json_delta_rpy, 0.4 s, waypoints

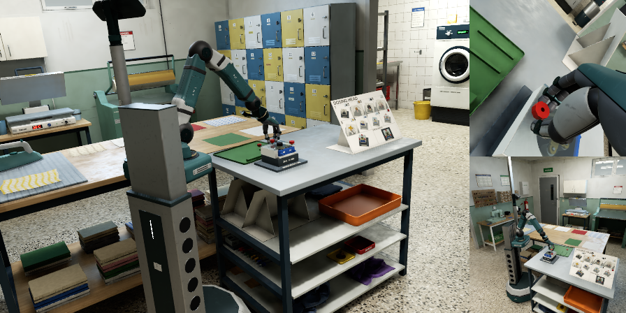R 551 -136 118, 0 0 -100, 95 -30 0, 24, tips 16 29 124, 24 68 126, 7 67 126. Base. Camera -1039 -1168 624, 75 60 -29, 61 -79 -8

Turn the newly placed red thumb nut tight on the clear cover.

{"arm": {"position": {"x": 18.1, "y": -1.4, "z": -0.2}, "rotation": {"roll": -0.1, "pitch": 0.4, "yaw": 0.7}, "grip": 0.12, "thumb": {"thumb_x": -0.4, "thumb_y": -0.5, "thumb_z": 0.1}, "index": {"index_x": -0.8, "index_y": -4.3, "index_z": -0.7}, "middle": {"middle_x": -0.4, "middle_y": -1.8, "middle_z": -1.1}}, "base": {"forward": -0.3, "left": 0.0, "turn_left": -0.1}}
